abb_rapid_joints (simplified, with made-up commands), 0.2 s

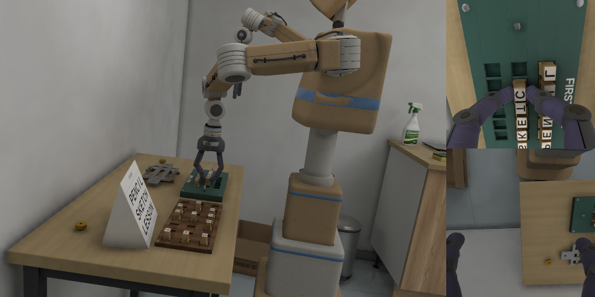R joints 120 28 -101 112 -83 25 83, 354 -206 307, 0 0 -100, 0 100 0, 126, tips 0 -74 146, 0 74 147. L joints 81 14 -111 85 -67 -7 -15, 378 156 46, 0 0 -100, 100 8 0, 9, tips 0 12 146, 0 -13 147. Torso joints 635. Base. Camera 170 1370 443, 13 -96 -23, -98 -16 11
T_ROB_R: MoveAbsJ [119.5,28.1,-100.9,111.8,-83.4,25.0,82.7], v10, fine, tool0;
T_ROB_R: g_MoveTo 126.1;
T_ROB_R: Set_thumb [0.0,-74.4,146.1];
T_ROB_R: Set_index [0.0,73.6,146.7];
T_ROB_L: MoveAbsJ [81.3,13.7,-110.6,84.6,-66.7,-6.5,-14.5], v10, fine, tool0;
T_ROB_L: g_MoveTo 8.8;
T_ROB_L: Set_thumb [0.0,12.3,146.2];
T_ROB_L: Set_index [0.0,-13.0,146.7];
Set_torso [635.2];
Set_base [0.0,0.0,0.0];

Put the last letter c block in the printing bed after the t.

T_ROB_L: MoveAbsJ [80.8,13.5,-110.9,83.8,-66.1,-6.7,-15.1], v30, fine, tool0;
T_ROB_L: g_MoveTo 0.0;
T_ROB_L: Set_thumb [0.0,7.2,144.4];
T_ROB_L: Set_index [0.0,-6.1,144.2];
